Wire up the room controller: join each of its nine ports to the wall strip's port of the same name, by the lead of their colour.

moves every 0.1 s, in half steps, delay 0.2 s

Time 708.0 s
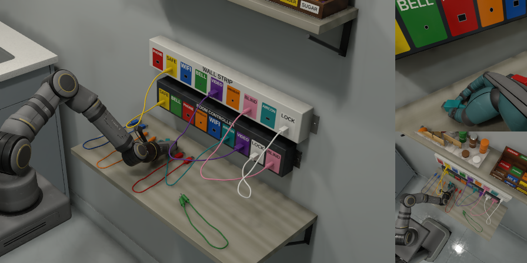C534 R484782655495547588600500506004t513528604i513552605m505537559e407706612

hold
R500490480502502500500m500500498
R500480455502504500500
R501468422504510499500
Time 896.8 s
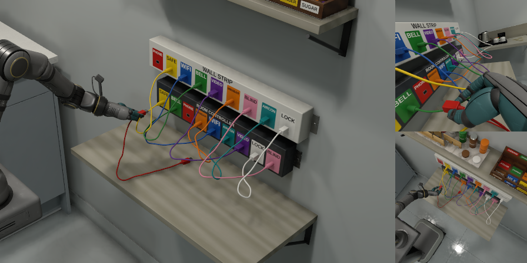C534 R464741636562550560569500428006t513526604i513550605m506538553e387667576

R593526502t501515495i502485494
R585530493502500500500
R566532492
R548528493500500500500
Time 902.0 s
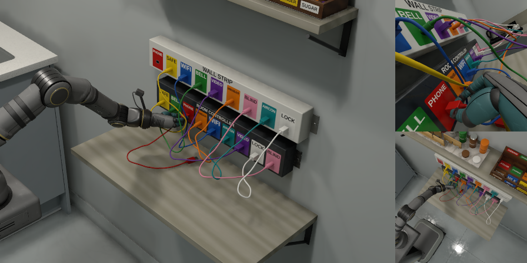C534 R497750647570523568569500428003t511528604i513550606m506538553e408692588

hold
hold
hold
R501502506500498500500t507533483i508465479
R497502497500500502500t504521491i504477489m500499502
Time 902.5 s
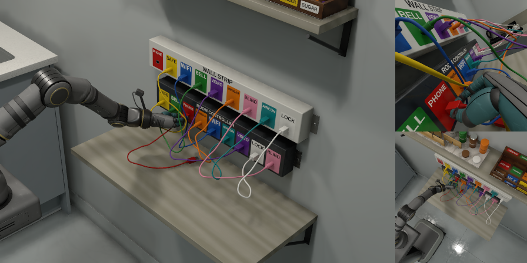C534 R497750647570523568569500428003t511528604i513550606m506538553e408692588

R497502495t502502499i501498498m500499503
R497502497500500500500t501492500i499508499m499499507
Rt501491500i498509499
Rt501491501i499509500m499500506
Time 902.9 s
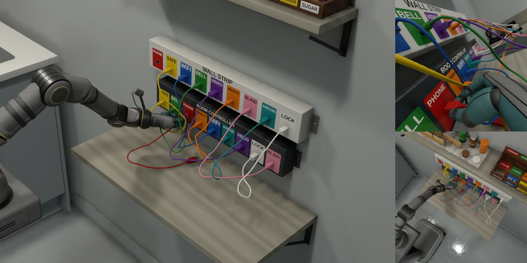C534 R497750646570524567569501428003t512528604i514551606m506537554e408691587

Rt500496501m500501505
R502498498i499504500m500501505
R492488492498500502500t500501500m500501505
R478476484497500505500m500502505
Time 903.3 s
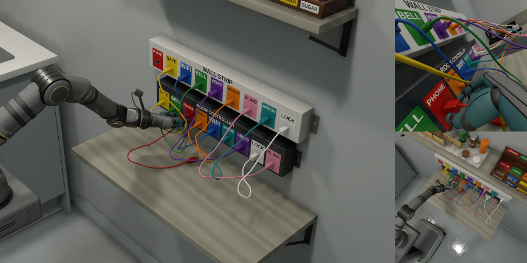C534 R496750646570524567569500428017t513519605i513560605m505536560e408691587

R454462476490500510500i500499500
R426456471485500516500i501497500m500501500
R402458473480502519500
R384464475480504521500i500497500
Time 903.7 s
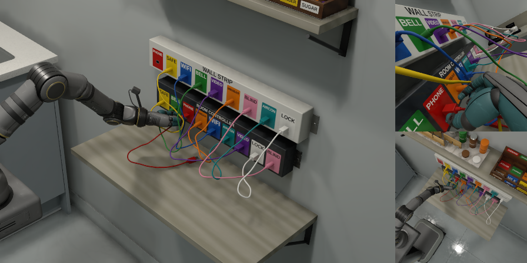C534 R493747644569527567569501428018t513520605i512562605m505537566e405685585

R374474479482506518500i500498500m500500498
R369480482487508515500m500499498
R368490486490510512500t500505499i500497499m500499498
R367502493492510510500t500501500i500499500
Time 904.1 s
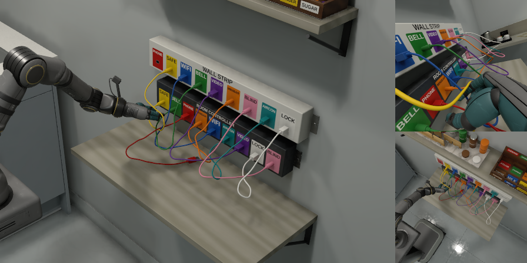C534 R474741639567542562568500427016t513520605i513559605m505538564e393672579

R373526500495510505500
R385552507498510502500i500501501
R411584514502510498500t500499500
R441606519503510495500
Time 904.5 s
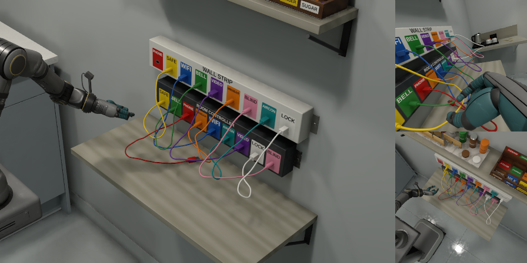C534 R451741637567549556564500423013t513521604i513557605m505537563e383666578

R480622521503508495500e552584587
R511624522505504495500e555596580
R544610521505502495500
R564588521505500495500
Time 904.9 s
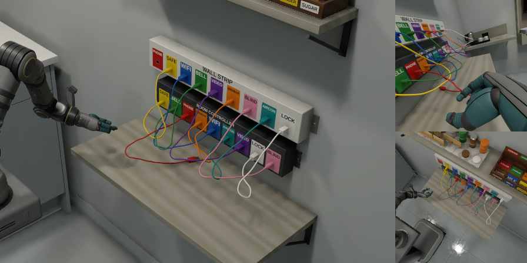C534 R439758640572546552559500419014t513521604i513558606m505537562e388675590

R567558518
R558532514
R538512506
R517504502500500500500
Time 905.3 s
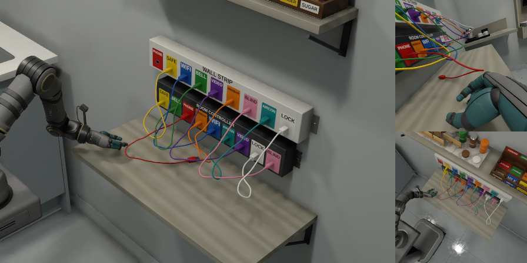C534 R448775644574543552558500419014t513520604i513558606m505537562e396690600

hold
hold
R502498500
R504498499
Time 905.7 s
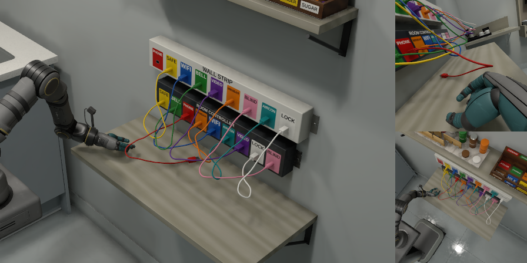C534 R452777645574543553558500419014t513520604i513558606m505537562e397693600

R514500499502504498500
R529504500503510495500
R549506501507516492500
R566508502506522490500
R579508503508526488500
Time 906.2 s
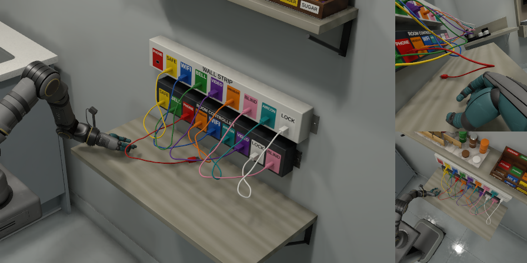C534 R454777645575541551556500417014t513520604i513558606m505537562e398694601

R585510504505528487500
R587510503505528487500
R586508501506528488500
R587506495504524491500
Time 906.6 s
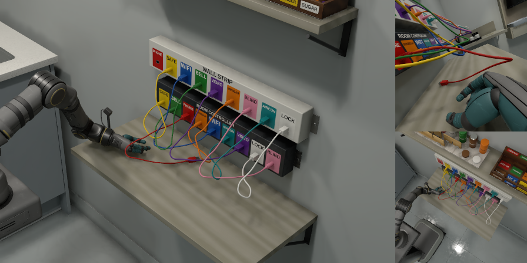C534 R467778645585534541543500410014t513520604i513558606m505537562e401704603

R587504487503520493500
R580500474
R569496462500502500500
R552494460500494502500
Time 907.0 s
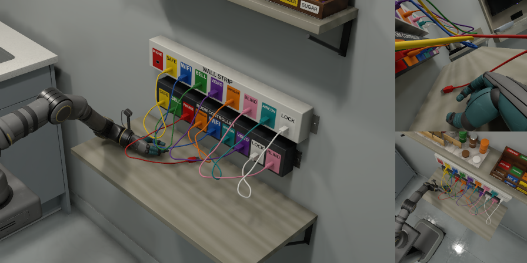C534 R483780644592528527528500404014t513520604i513558606m505537562e404719604

R535494464499492504500
R518498478
R508498488500496502500
hold
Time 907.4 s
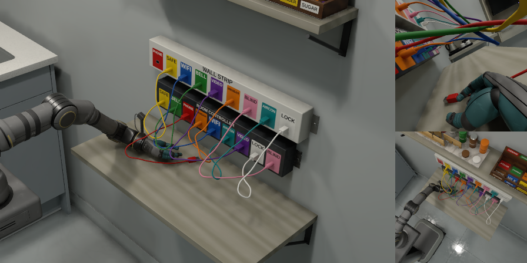C534 R493779638592529528529500404014t513520604i513558606m505537562e407719601

hold
hold
R506498490498498502500
R514500480499496504500
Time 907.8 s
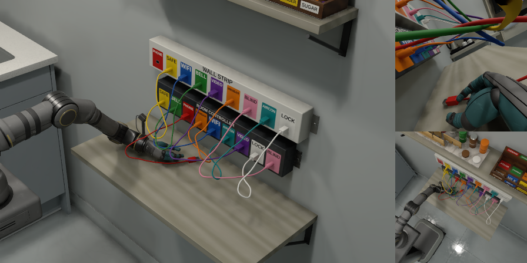C534 R494779637591529529531500405014t513520604i513558606m505537562e408717600

R528502469496492511500
R537508465494492518500
R536510476493494522500
R530514487493496522500
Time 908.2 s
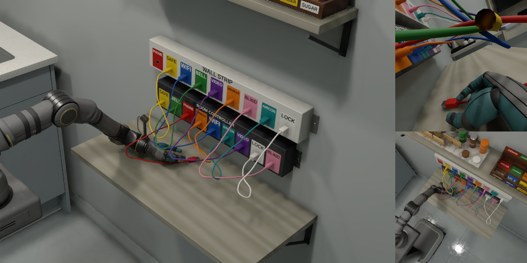C534 R496779634589532531533500406014t513520604i513558606m505537562e409715598

R520512498494498518500
R513510501494500512500
R507504503497500507500
hold
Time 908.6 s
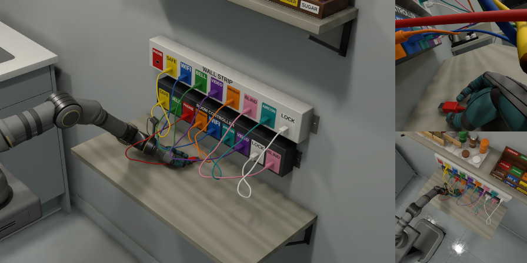C534 R502782631584544532536500407014t513520604i513558606m505537562e412714595

hold
Rt500502500i500496499
Rt500505500i500494499
Ri500494500
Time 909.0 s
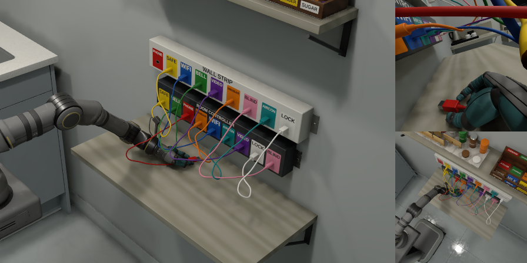C534 R503782632582547532536500407014t513521604i513558606m505537562e413715595

Rt499504500
Rt499504500i500496500
Rt499504500i500494500
Rt499500500i500498500
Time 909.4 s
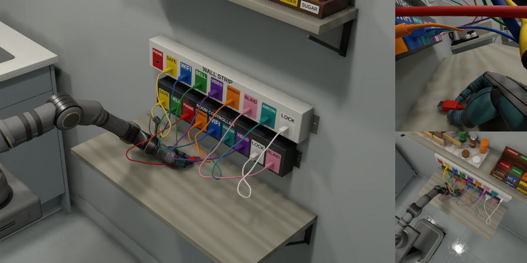C534 R503782632582547532536500407007t513525604i513553606m505536562e413715595

Rt500505498i501493498m500500499
Rt501511496i502489495m500500497
Rt500508498i501492497
Rt500507498i501495498m500500497
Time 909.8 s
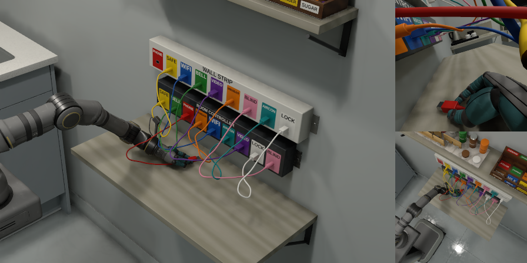C534 R503782632582547532536500407006t513525604i513550606m505537562e413715595

R502500498m500500497
hold
Rm500500497
hold
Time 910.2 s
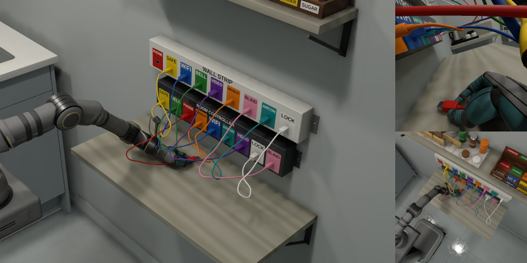C534 R503783632582547532536500407005t513526604i513550605m505537558e413715595

hold
Rm500500498
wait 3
R492498502503502493500
R480494504505502487500
R464490514508502480500
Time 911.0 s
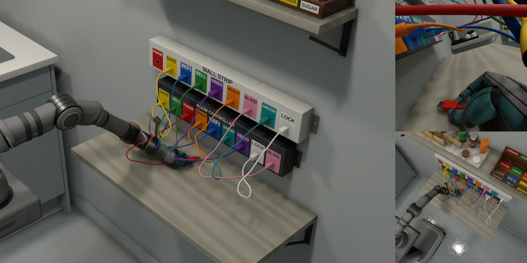C534 R503783632582547531536500407005t513526604i513551605m506537554e413715594

R450488523507504478500
R439490530506504480500
R432494534505504485500
R430496534504502489500
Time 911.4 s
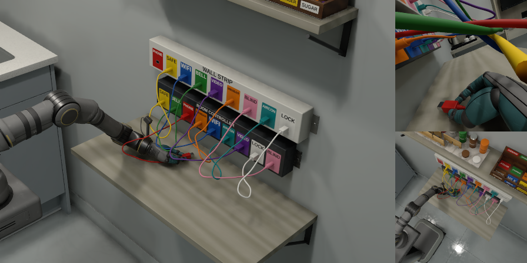C534 R496781634588536532534500406005t513526604i513551605m506537554e410714597

R428496535503500495500
R427496531502496500500
R426496529500492502500
R424494525498490502500
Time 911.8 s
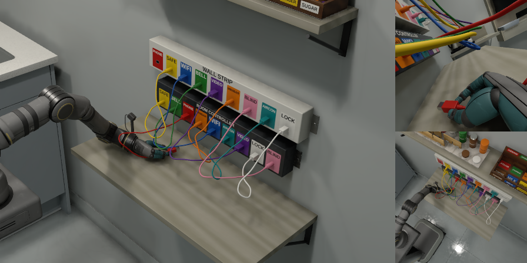C534 R483780640590530532533500406005t513526604i513551605m506537554e406713602

R418492527497488505500
R410488526495484507500
R405480525496480509500
R403470526494476512500t501506498i501493498
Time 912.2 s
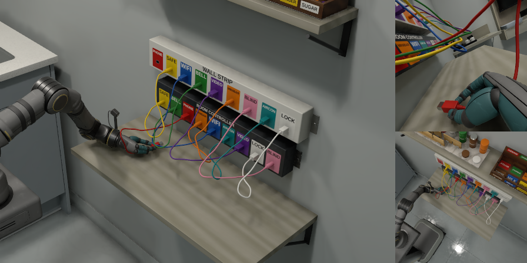C534 R469779645587532537540500408005t513526604i513551605m506537554e401708604

R407458523494474512500m500501499
R414440519492472512500t501508498i501492497
R428426516492472512500t501509498i501490497
R445410510492474510500t502511497i502489496m500500499
